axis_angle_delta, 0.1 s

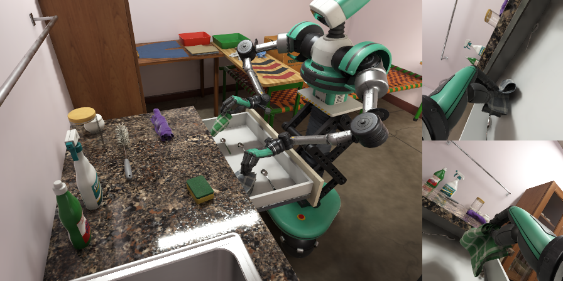R 509 -84 177, 82 1 -57, 57 2 82, 0, tips 15 49 120, 23 60 127, 4 57 126, -13 49 122, -28 51 109. L 533 219 62, 58 31 -75, -82 21 -54, 0, tips 15 -41 125, 22 -53 126, 1 -50 126, -13 -47 122, -27 -49 109. Base. Camera 941 994 826, -26 -78 -57, -95 32 -1

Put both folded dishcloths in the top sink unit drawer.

right position: 0.0 0.0 0.0; thumb: 0.4 2.4 -1.5; index: -0.3 -2.5 -1.1; middle: 0.1 -1.2 -0.6; ring: 0.0 0.0 0.0; little: 0.0 0.0 0.0
left position: -0.8 -0.2 -0.7; rotation: -0.69 0.69 0.24 5.9; thumb: 0.5 -4.0 -2.3; index: -0.3 2.4 -1.2; middle: 0.4 1.3 -0.7; little: 0.0 0.0 0.0
base: 0.0 0.0 0.0
